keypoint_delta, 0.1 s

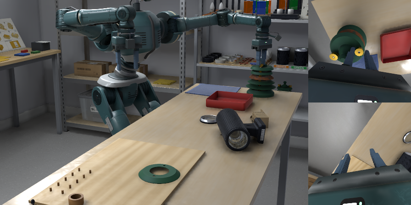R -108 306 1650, 0 100 0, 90 0 43, 60. L 547 380 2136, 0 100 0, -77 0 -64, 30. Base. Camera 1311, 0 27 96, 100 1 0

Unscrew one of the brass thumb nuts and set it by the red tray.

R500500500 L501501501520500503479500496 B500500500
